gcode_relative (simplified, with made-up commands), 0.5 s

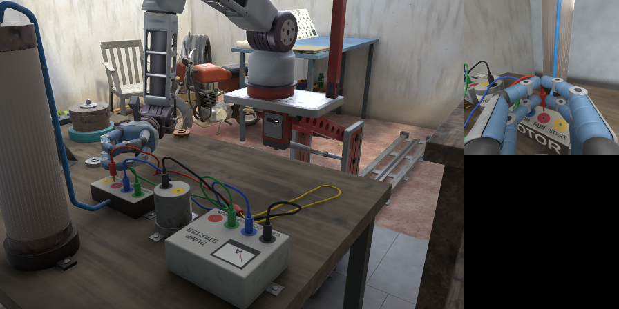R 970 76 98, 89 46 -1, 46 -89 0, 0, tips 18 -8 145, 18 5 145, -18 13 146, -18 -9 146. Camera 1405 703 395, -73 -57 -38, -61 80 -1

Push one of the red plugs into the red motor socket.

G91 G1 X-3.6 Y-2.3 Z-9.9 A0.8 B0.4 C0.0 S0.0
